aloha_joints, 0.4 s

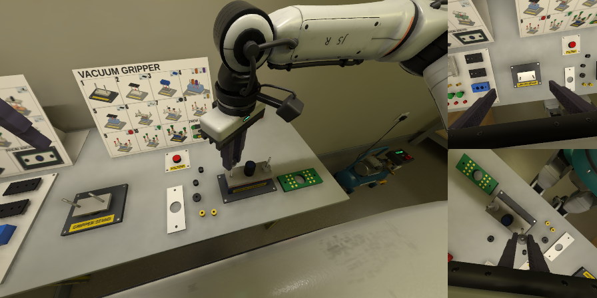R joints 106 32 -90 119 -74 90 -125, 348 -91 973, 0 0 -100, -53 85 0, 23. L joints 126 63 -99 103 112 -109 43, 401 331 1083, 0 0 -100, 0 -100 0, 128. Torso joints 323. Base. Head -14 51. Camera 144 -19 1287, 61 -15 -78, -24 -97 0
[2.200, 1.096, -1.728, 1.800, 1.950, -1.896, 0.743, 1.00, 1.851, 0.565, -1.579, 2.080, -1.297, 1.575, -2.185, 0.18, 0.323, 0.000, 0.000, 0.000, -0.247, 0.890]

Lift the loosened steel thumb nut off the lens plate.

[2.200, 1.096, -1.728, 1.800, 1.950, -1.896, 0.744, 1.00, 1.924, 0.391, -1.674, 1.902, -1.251, 1.502, -1.371, 0.00, 0.323, 0.000, 0.000, 0.000, -0.247, 0.887]
